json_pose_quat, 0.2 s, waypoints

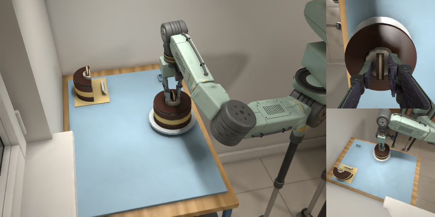R 620 -219 147, 0 0 -100, 100 1 0, 26. Base. Camera 876 737 943, -17 -73 -66, -97 23 0
{"arm": {"position": [0.620, -0.219, 0.147], "rotation": [0.001, -0.705, -0.709, 0.002], "gripper": 0.026}, "base": [0.000, 0.000, 0.000]}

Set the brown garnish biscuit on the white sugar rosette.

{"arm": {"position": [0.619, -0.218, 0.164], "rotation": [-0.002, -0.705, -0.709, -0.001]}}
